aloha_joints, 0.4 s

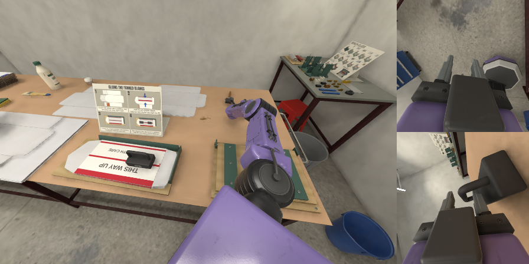R joints 100 70 18 50 18 70 31, 331 -915 918, -17 -97 -15, 16 12 -98, 45. L joints 126 51 39 103 -61 -93 69, 505 362 926, 2 34 -94, -3 -94 -34, 45. Torso joints 742. Base. Head -50 46. Camera 102 -62 1459, 45 -53 -72, -77 -64 0
[2.199, 0.885, 0.674, 1.801, -1.062, -1.616, 1.209, 0.48, 1.741, 1.222, 0.311, 0.880, 0.317, 1.223, 0.543, 0.48, 0.742, 0.000, 0.000, 0.000, -0.872, 0.803]

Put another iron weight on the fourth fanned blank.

[2.198, 0.884, 0.674, 1.800, -1.062, -1.616, 1.210, 0.48, 1.695, 1.211, 0.331, 0.838, 0.350, 1.184, 0.551, 0.48, 0.742, 0.000, 0.000, 0.000, -0.869, 0.804]
